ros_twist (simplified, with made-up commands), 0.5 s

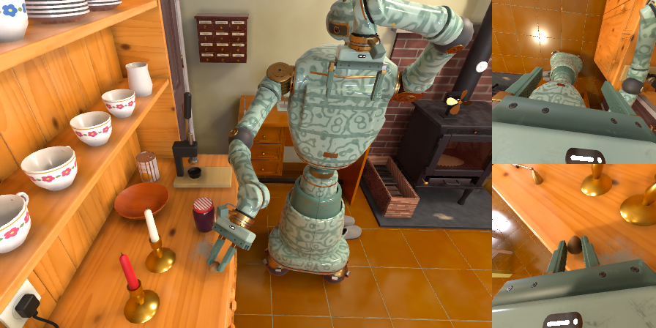R 738 -350 40, 69 -38 -61, -48 -88 1, 28. L 411 -31 418, 0 0 -100, 0 -100 0, 110. Camera 1191 -199 705, -81 -13 -58, -16 99 1

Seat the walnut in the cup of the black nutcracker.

right_twist: {linear: {x: -0.126, y: 0.030, z: 0.131}, angular: {x: -0.01, y: -0.01, z: -0.31}}
right_gripper: {position: 0.026}
left_twist: {linear: {x: 0.000, y: 0.000, z: 0.000}, angular: {x: 0.00, y: 0.00, z: 0.00}}
left_gripper: {position: 0.110}
